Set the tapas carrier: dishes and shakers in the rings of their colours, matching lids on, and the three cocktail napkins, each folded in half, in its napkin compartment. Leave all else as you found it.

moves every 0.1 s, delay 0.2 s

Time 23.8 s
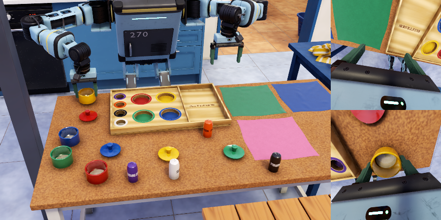C535 R407705573500600500401500486074e347641619 L565669581500600500401500486110e609628643

R514466500
R527474500e515487482
R537485500
R542494500
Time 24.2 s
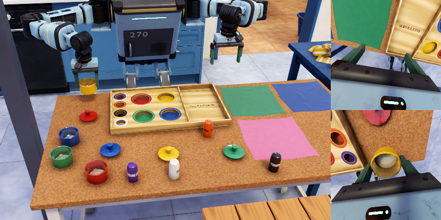C535 R414692573500600500401500486074e350636614 L565669582500600500401500486110e609628643

R543498501
R544499501
R544500501e531497476
R543500500e535495477
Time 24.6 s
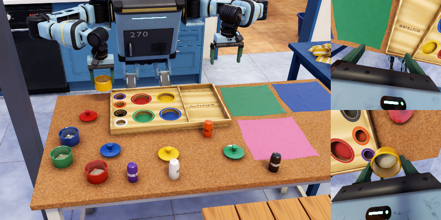C535 R433690573499600500401499486074e363635602 L565669582500600500401500486110e609628643

R543499500
R543499500
R543500501
R543500501
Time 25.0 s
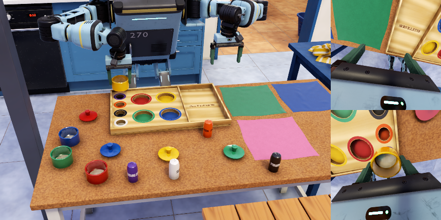C535 R455690573499600500401499486074e379634593 L565669582500600500401500486110e609629643

R544500501
R544500500e540496490
R543500500
R543499500
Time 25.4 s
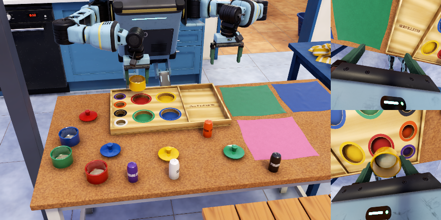C535 R472690573499600500401500486074e397633587 L565669581500600500401500486110e609629643

R543500501
R543502501
R540507501
R530513500
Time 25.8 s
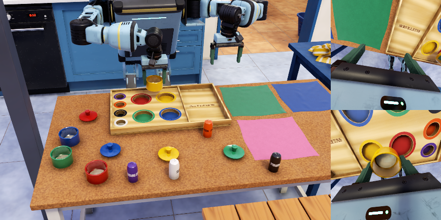C535 R491691573499600501401499486074e416634585 L565669582500600500401500486110e609628643

R518517500
R508514500
R502509500 L500500500
R500505500
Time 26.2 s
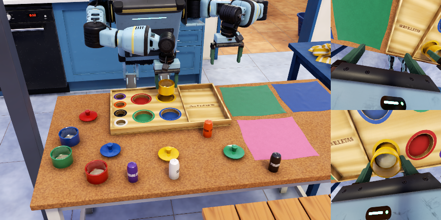C535 R500697573499600500401499486074e425637586 L565669581500600500401500486110e609628643

hold
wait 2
R499500499
R498501497
R498503497
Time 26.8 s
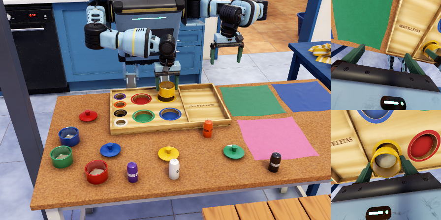C535 R500699573500600500401500486074e425638586 L566669582500600500401500486110e609629643

R498503497
R498503498
R499503499
R500503500
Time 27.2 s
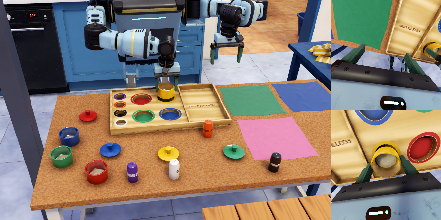C535 R499700571500600500401500486074e424639586 L566669582500600500401500486110e609629643

R500503500
R500504500
R500505500
R500505501
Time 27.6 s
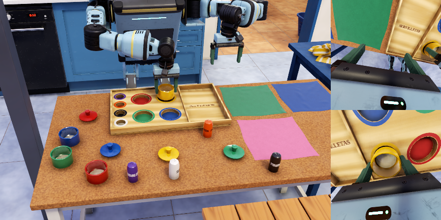C535 R499702571500600500401500486074e424640586 L566669582500600500401500486110e609629643

R500504501
R500504500
R500505500
R500505500
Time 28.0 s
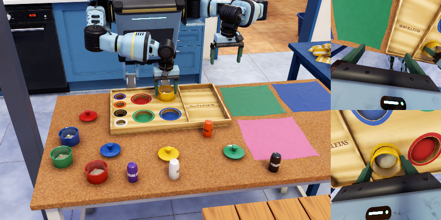C535 R499704571500600500401500486074e424641586 L566669582500600500401500486110e609629643

R500504500
R500504500
R500505500
R500504500
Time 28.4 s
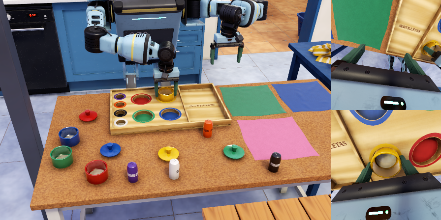C535 R499706571500600500401500486074e425642586 L566669582500600500401500486110e609629643

R500500500
hold
hold
hold
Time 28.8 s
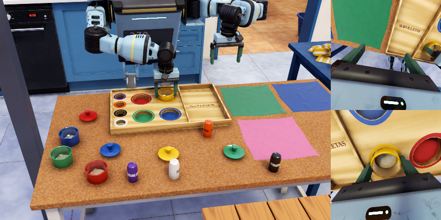C535 R499707571500600500401500486074e425643586 L565669582500600500401500486110e609629643

hold
hold
R501500500500500500518
hold
R500500500
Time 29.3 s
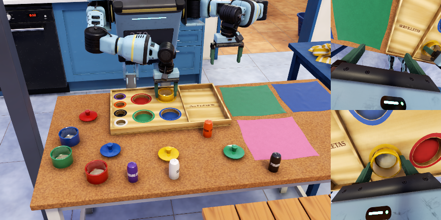C535 R499707571500600500401500486081e425643586 L565669582500600500401500486110e609629643

hold
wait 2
R500496500 L499500498
R500491500 L498501494499500500497
R500482500 L497502489497501500500
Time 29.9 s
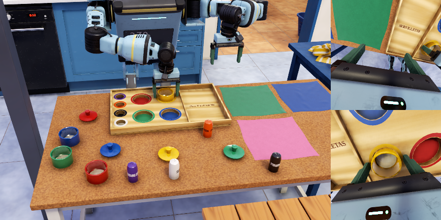C535 R499706571500600500401500486092e425642586 L565669581500600500401500486110e609628643

R499474500 L495502484495502499494
R497465500 L493502478494502499500
R492460499 L492503473493502500495
R480463498500501500500 L491504471493502500500
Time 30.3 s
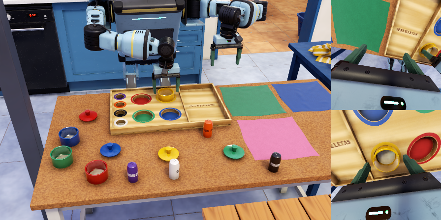C535 R499697572500600500401500486092e424637586 L564669576501600495401500488103e607629640

R468473498500503500500 L491503471493502499496
R459484497500504500500 L490503470492502499500
R455493497500503500503 L491503470492502499496e490499488
R454497497500503500500 L492503471492502499500
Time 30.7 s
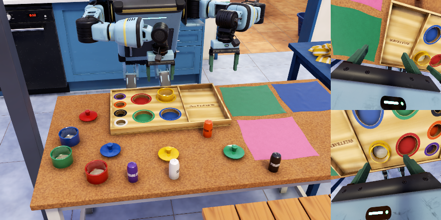C535 R486682571500600499401500490092e411630585 L559671561501599483400500491094e602630633

R454497497500504500500 L491503472492502499496
R453498497501504500500 L490506472492502499500
R453498496501503500500e459498512 L491506471492502499497
R454498496500503501500e461497514 L491507472493502500500
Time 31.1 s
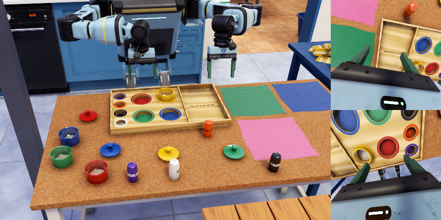C535 R465681570501600499400501495095e391631589 L555673549502596472400500494086e597631628

R454498497500504501500e462500516 L491509473494502500497
R454498497500504500500e461500519 L491510474494502500500
R453497496500503500503e462502521 L490510474494502500500
R453498497501503501500e467502521 L490513475495502500500
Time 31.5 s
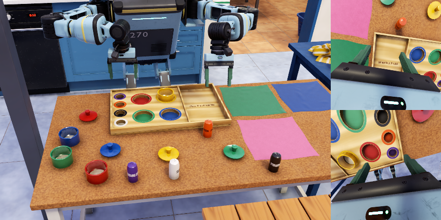C535 R447680569500600499400500500095e373630596 L552676538501593464400500497080e592633622

R454497497501504501500 L490512475495502500495
R454498496500504500500 L490513475494501500500
R453499497500504500500 L490515476494501500497
R453497497500504500500 L491513476495502500500
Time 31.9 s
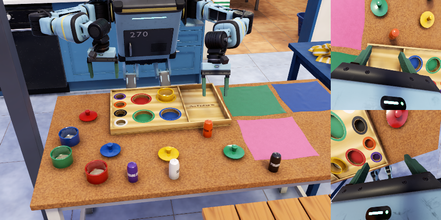C535 R427679567500600500400500505098e359631606 L547682527500590457400500500075e585637617

R455497497500503500500 L491512477495502500500
R462498497500503501500 L492510480495501500500
R470499497 L493509484496501500500
R480499498500501500500 L496506489
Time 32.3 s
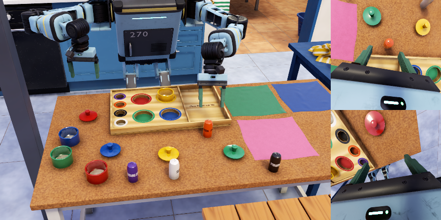C535 R406678566501600500401501510098e348633617 L543688516499587450400500502072e578641613

R489499499500501500500 L498504494499500500497
R495500500
hold
R500500500
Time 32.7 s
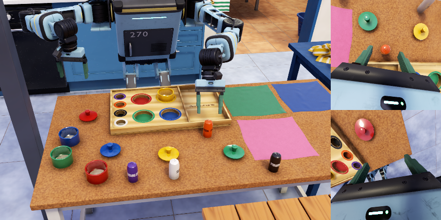C535 R399678566500600500401500512098e346634620 L541690512498585448400500503069e575642611

hold
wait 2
L500502499
L500505498500500500497
L500511496
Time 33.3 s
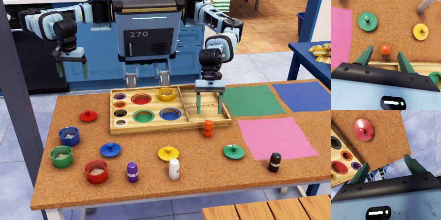C535 R398678566500600500401500512098e346634620 L541690512498585447400500503069e575642611

L500515494500500500495e494504498
L500521493
L500524492500500500497
L500523492
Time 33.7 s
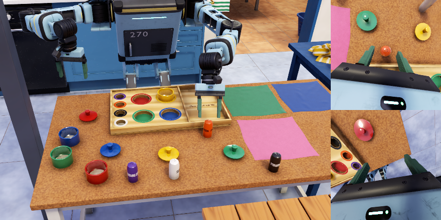C535 R398678566500600500401500512098e346634620 L541695510498585448400500503062e572645610

L500517493
L500512496
L499507498
L500503499
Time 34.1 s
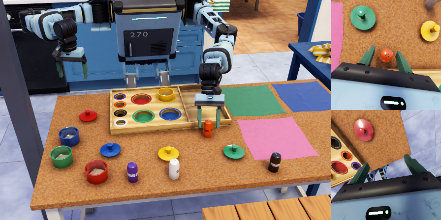C535 R398678566500600500401500512098e346634620 L541704507498585448400500503059e567649608

hold
hold
L500500500500500500495
hold
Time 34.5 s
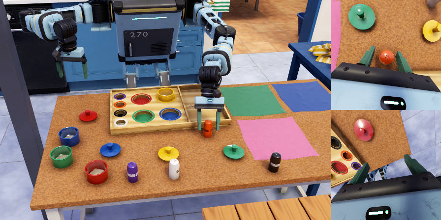C535 R399678566500600500401500512098e346634620 L541706507498585447400500503059e567650608

L500500500500500500495
hold
L500500500500500500495
hold
